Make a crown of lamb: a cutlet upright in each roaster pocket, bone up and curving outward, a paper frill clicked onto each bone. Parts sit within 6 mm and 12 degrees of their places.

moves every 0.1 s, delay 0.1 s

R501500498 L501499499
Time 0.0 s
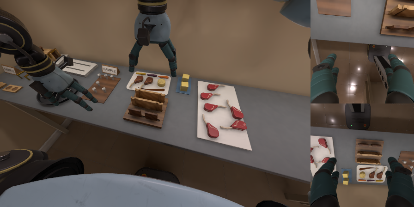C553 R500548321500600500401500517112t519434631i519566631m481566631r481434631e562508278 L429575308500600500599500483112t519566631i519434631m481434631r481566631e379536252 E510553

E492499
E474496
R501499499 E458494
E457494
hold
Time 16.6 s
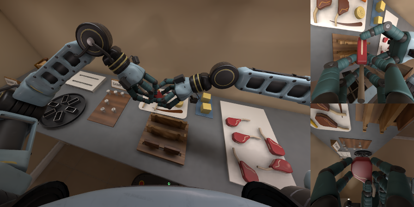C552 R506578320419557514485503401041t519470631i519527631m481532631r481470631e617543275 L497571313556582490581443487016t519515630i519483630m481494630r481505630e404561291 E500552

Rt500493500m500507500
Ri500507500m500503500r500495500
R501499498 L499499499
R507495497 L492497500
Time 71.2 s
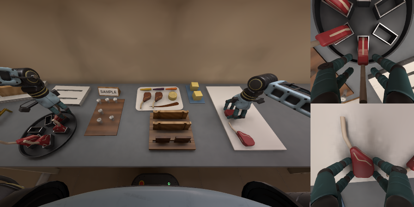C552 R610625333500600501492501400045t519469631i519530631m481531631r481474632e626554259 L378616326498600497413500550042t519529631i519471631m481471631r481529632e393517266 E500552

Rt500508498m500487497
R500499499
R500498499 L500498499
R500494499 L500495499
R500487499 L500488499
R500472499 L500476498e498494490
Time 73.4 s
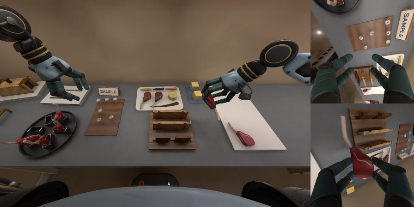C552 R559584326453588508414453517041t519471630i519528631m481529631r481476631e626548258 L428573321526596494527499596042t519529631i519471631m481471631r481529632e389513252 E500552

R441486490470546524500 L573471491518551482500
R441486490468544524500 L573472491519550482500
R441486490466543524500e494497514 L572472491521550482500
R442487491465540524500e493496516 L571472491522548482500
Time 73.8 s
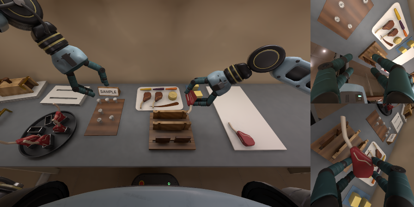C552 R539580323437577511452450572041t519471630i519528631m481529631r481476631e625548261 L453563319539592492574474562042t519529631i519471631m481471631r481529632e392512257 E500552

R443488491464537524500e492494517 L569473492523546482500
R447491492467531522500 L562477492522539483500
R453497494473524518500 L550484493518531486500
R461503497481516512500 L537493495512520490500
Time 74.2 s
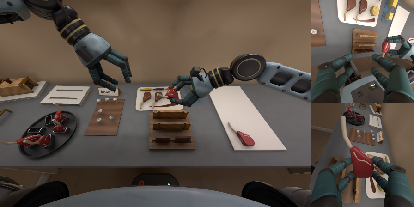C552 R519576320424563513500479598041t519471630i519528631m481529631r481476631e622546267 L476554316551586491586450507042t519529631i519471631m481471631r481529632e397511264 E500552

R468508499 L525503496507511494500
R478509500 L515508497
R488506500
R495503499
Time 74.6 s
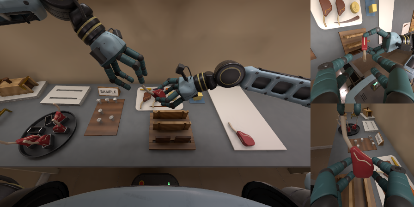C552 R508577320420558514514497599041t519471630i519528631m481529631r481476631e618545273 L487553315556582490581443486042t519529631i519471631m481471631r481529632e400511268 E500552

hold
hold
hold
L506510499t500495500i500505500m500506499r500494499
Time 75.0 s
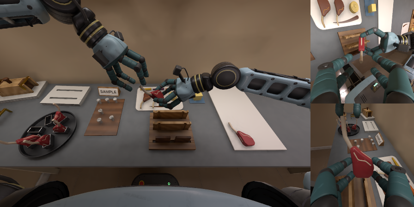C552 R507578320419558514515497599041t519471630i519528631m481529631r481476631e618545274 L487554315556582490581443486042t519529631i519471631m481471631r481529632e399511268 E500552

L513521497499500499500
L523535495t500495500i500505500m500505500r500494500
L529542494t500495500i500505500m500504500r500495500
L527539494t500495500i500505500m500504500r500495500
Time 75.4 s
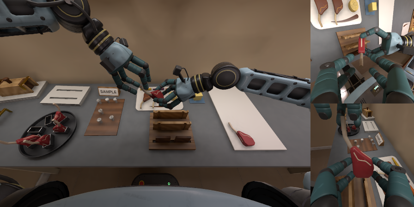C552 R507578320419558514515497599041t519471630i519528631m481529631r481476631e618545274 L491560315557582490580442486033t519524631i519475631m481476631r481524631e401511271 E500552

L521531495500500500500t500495500i500505500m500505500r500495500
R500499499 L511518496t500495500i500505500m500504500r500495500
Lt500495500i500505500m500504500r500495500
Lt500495500i500499500m500504500r500495500
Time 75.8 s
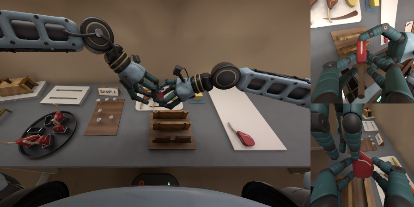C552 R507578320419558514515497599041t519471630i519528631m481529631r481476631e617545274 L498571313557582489581442486022t519518631i519480631m481481631r481518631e405511276 E500552

Lt500501500m500504500r500495500
Lt500501500i500499500m500504500r500495500
Lm500504500r500495500
Lm500504500r500495500
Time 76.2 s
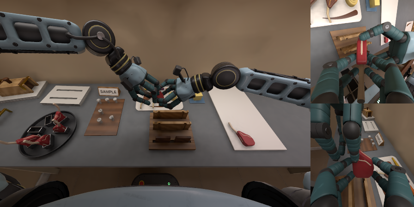C552 R507578320419558514515497599041t519471630i519528631m481529631r481476631e618545274 L499572313557582489580442486021t519517631i519480631m481485631r481512631e406511276 E500552

Lm500504500r500495500
Lm500504500r500495500
Lm500504500r500496500
Lm500504500
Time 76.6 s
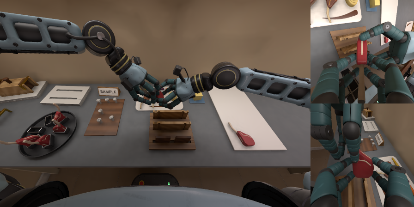C552 R507578320419558514515497599041t519471630i519528631m481529631r481476631e618545274 L499572313557582489580442486021t519517631i519480631m481490631r481507631e406512276 E500552

Lm500505500
Lt500498499i500502499m500501499r500498499
Lt500494498i500509497m500507496r500491496
Lt500490496i500515495m500513493r500485492
Lt500489496i500517494m500516492r500483491
hold
Rt500506499i500486496r500511497
Li500515495
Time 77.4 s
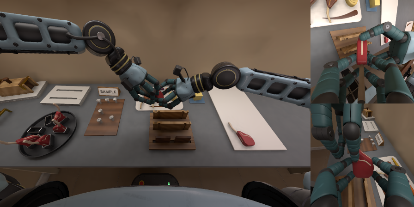C552 R507578320419558514515497599041t519471630i519528631m481529631r481476631e618545274 L499572313557582489580442486017t519515630i519482630m481493630r481504631e406512276 E500552

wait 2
Rt500503500i500493499m500494499r500506499
Rt500501500i500500501m500501500r500501500
Rt500498500i500502500m500502500r500498500
Rt500496500i500504500m500504500r500496500
Rt500491500i500508499m500508500r500487500
Ri500508499m500508500r500487499
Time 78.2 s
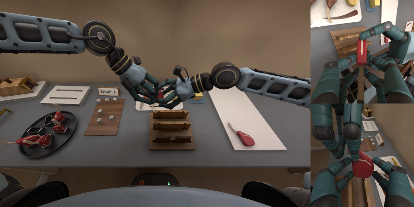C552 R507578320419558514515497599048t519468631i519532631m481532631r481472631e618545274 L499572313557582489580442486016t519515630i519482631m481493630r481504631e406511276 E500552

Rt500496500i500505500m500505500r500492500
Ri500502500m500501500
R501499498t500501500 L496498499
R504496498 L488496501
